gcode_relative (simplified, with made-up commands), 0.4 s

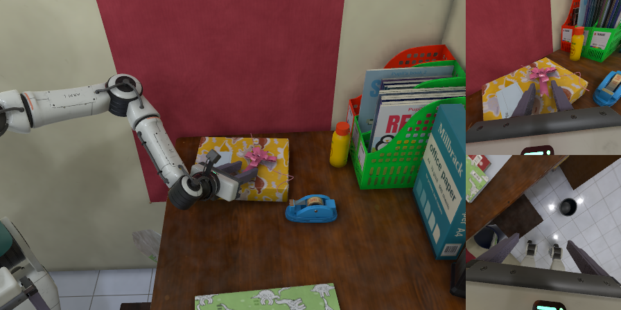R 437 54 185, 0 0 -100, 0 -100 0, 128. L 346 716 73, -14 88 -45, 99 16 0, 42. Camera 967 124 920, -55 49 -68, 70 71 -6

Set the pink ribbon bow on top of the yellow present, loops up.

T2 G91 G1 X1.0 Y-8.2 Z30.5 A0.0 B0.0 C0.2 S81.8
